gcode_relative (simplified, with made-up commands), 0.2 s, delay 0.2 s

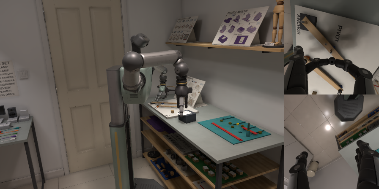R 378 -347 351, 0 -1 -100, 0 100 -1, 126, tips 0 -75 145, 23 74 147, 0 74 147, -23 74 147. L 139 743 82, -3 -3 -100, 76 64 -4, 11, tips 0 16 128, 23 -83 143, 0 -13 130, -23 -87 141. Base. Camera 425 -1599 800, -21 94 -27, 98 20 -5

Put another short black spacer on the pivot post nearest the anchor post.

T1 G91 G1 X0.0 Y0.5 Z0.1
T2 G91 G1 X-0.7 Y-0.1 Z-1.5 A0.2 B0.0 C-0.2 S0.0
